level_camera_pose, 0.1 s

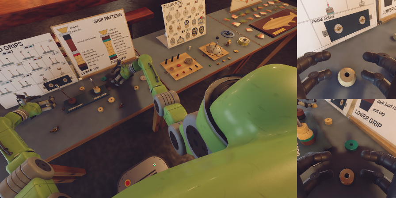R -237 620 558, -87 50 -1, -2 -1 100, 46, tips 18 -31 131, 18 31 131, -18 31 130, -18 -31 131. L -600 623 390, 6 50 86, 100 0 -7, 51, tips 18 34 133, 18 -34 133, -18 -34 133, -18 34 133. Base. Camera 1454, 0 85 53, 100 0 0
R441655390413550499498499600046t500500500i500500500m500500500r500500500 L350656348506550586600500493051t500500500i500500500m500500500r500500500 B500500500

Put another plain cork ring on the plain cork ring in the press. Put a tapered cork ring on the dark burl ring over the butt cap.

R441657390413550499498499600036t500507500i500491500m500492500r500509500 L351659347506550586600500493040t500491497i500508497m500509497r500491497
